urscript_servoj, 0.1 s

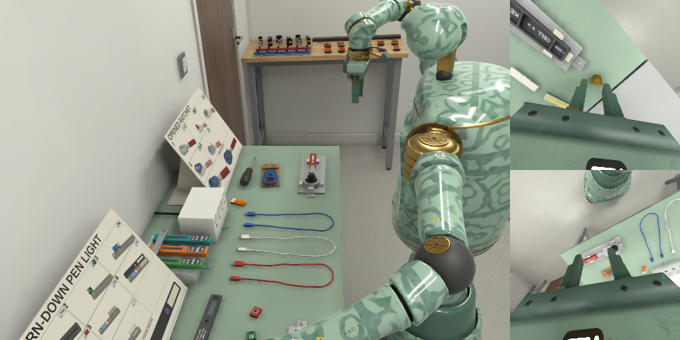R joints 145 49 -107 131 -86 104 -137, 310 -182 320, 0 0 -100, 0 100 0, 46. L joints 98 104 -111 68 123 -85 30, 214 740 56, 0 -1 -100, -69 73 -1, 28. Torso joints 344. Base. Camera 42 1141 875, 38 -77 -52, -92 -40 -8
servoj([2.5371, 0.8476, -1.8709, 2.2822, -1.4941, 1.8196, -2.3842]) # right
rq_move(149) # right
servoj([1.7043, 1.8141, -1.9375, 1.1807, 2.1409, -1.4829, 0.5290]) # left
rq_move(190) # left
set_torso([0.344])
set_base([0.000, 0.000, 0.0000])

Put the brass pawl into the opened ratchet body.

servoj([1.7024, 1.8152, -1.9392, 1.1862, 2.1350, -1.4751, 0.5317]) # left
